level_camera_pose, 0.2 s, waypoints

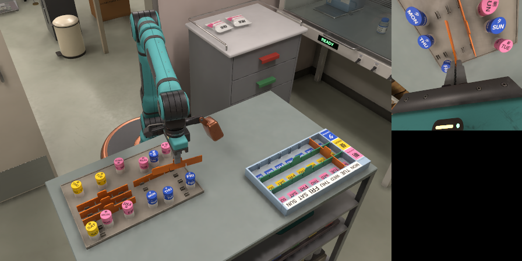R -80 872 864, -1 100 0, -37 0 93, 2. Base. Camera 1869, -1 65 76, 100 2 0
R480718466499600500463500593002 B500500500

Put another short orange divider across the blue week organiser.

R497717469499600500481500598000
